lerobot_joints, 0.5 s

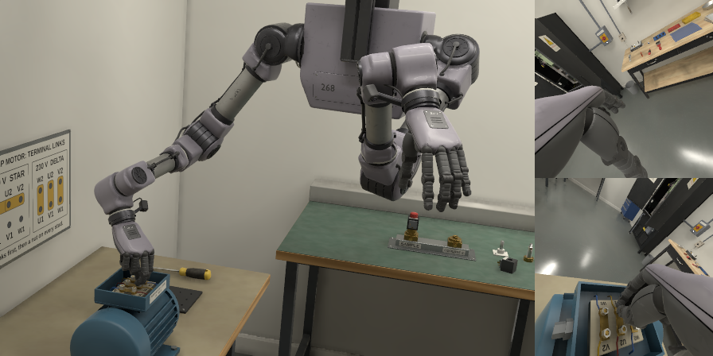R joints -4 36 89 71 -72 -74, 379 -397 217, 0 -1 -100, 41 91 -1, 0, tips 15 46 122, 21 53 124, 5 55 124, -11 40 59, -27 37 54. L joints 42 -13 102 -36 -110 20, 565 263 599, 0 0 -100, -80 -61 0, 96, tips 15 12 123, 26 -105 124, 5 -106 125, -16 -106 122, -40 -102 103. Torso joints 719. Base. Camera 1638 436 883, -89 -37 -26, -40 91 7
{"right_j1.pos": -4.4, "right_j2.pos": 35.8, "right_j3.pos": 89.0, "right_j4.pos": 70.8, "right_j5.pos": -71.8, "right_j6.pos": -73.7, "right_grip.pos": 0, "right_thumb_x.pos": 14.9, "right_thumb_y.pos": 45.8, "right_thumb_z.pos": 121.8, "right_index_x.pos": 21.0, "right_index_y.pos": 53.3, "right_index_z.pos": 124.4, "right_middle_x.pos": 5.0, "right_middle_y.pos": 55.0, "right_middle_z.pos": 124.4, "right_ring_x.pos": -11.4, "right_ring_y.pos": 40.0, "right_ring_z.pos": 58.9, "right_little_x.pos": -27.1, "right_little_y.pos": 37.4, "right_little_z.pos": 54.1, "left_j1.pos": 41.7, "left_j2.pos": -12.7, "left_j3.pos": 101.9, "left_j4.pos": -36.2, "left_j5.pos": -109.8, "left_j6.pos": 20.2, "left_grip.pos": 100, "left_thumb_x.pos": 15.0, "left_thumb_y.pos": 12.0, "left_thumb_z.pos": 123.1, "left_index_x.pos": 25.9, "left_index_y.pos": -105.4, "left_index_z.pos": 124.4, "left_middle_x.pos": 5.0, "left_middle_y.pos": -106.2, "left_middle_z.pos": 125.3, "left_ring_x.pos": -16.1, "left_ring_y.pos": -106.3, "left_ring_z.pos": 121.7, "left_little_x.pos": -39.7, "left_little_y.pos": -102.0, "left_little_z.pos": 103.2, "t1.pos": 719.1, "forward.pos": 0.0, "left.pos": 0.0, "turn_left.pos": 0.0}

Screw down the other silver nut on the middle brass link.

{"right_j1.pos": -18.4, "right_j2.pos": 27.8, "right_j3.pos": 102.2, "right_j4.pos": 31.8, "right_j5.pos": -46.0, "right_j6.pos": -8.7, "right_grip.pos": 0, "right_thumb_x.pos": 16.9, "right_thumb_y.pos": 56.4, "right_thumb_z.pos": 117.9, "right_index_x.pos": 20.0, "right_index_y.pos": 46.9, "right_index_z.pos": 122.2, "right_middle_x.pos": 5.0, "right_middle_y.pos": 48.6, "right_middle_z.pos": 121.3, "right_ring_x.pos": -11.4, "right_ring_y.pos": 41.5, "right_ring_z.pos": 58.0, "right_little_x.pos": -27.3, "right_little_y.pos": 39.3, "right_little_z.pos": 52.1, "left_j1.pos": 41.8, "left_j2.pos": -12.7, "left_j3.pos": 102.0, "left_j4.pos": -36.3, "left_j5.pos": -109.7, "left_j6.pos": 20.2, "left_grip.pos": 100, "left_thumb_x.pos": 15.0, "left_thumb_y.pos": 11.9, "left_thumb_z.pos": 123.1, "left_index_x.pos": 25.9, "left_index_y.pos": -105.4, "left_index_z.pos": 124.4, "left_middle_x.pos": 5.0, "left_middle_y.pos": -106.2, "left_middle_z.pos": 125.3, "left_ring_x.pos": -16.1, "left_ring_y.pos": -106.3, "left_ring_z.pos": 121.7, "left_little_x.pos": -39.7, "left_little_y.pos": -102.0, "left_little_z.pos": 103.2, "t1.pos": 718.8, "forward.pos": -0.1, "left.pos": -0.1, "turn_left.pos": 0.0}
